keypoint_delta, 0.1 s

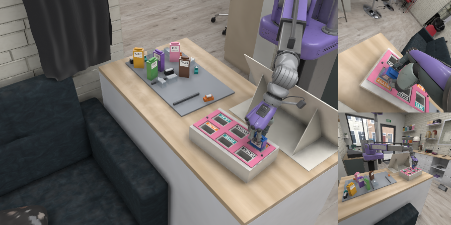R 323 876 877, 8 99 8, -75 11 -65, 20, tips 15 27 122, 24 63 123, 6 63 123, -8 29 64, -17 31 56. Base. Camera 1869, 1 65 76, 100 -1 0

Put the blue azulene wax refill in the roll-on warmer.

R500504501489502490511499509t502512497i499492498m500493498r499499499l501500501 B500500500
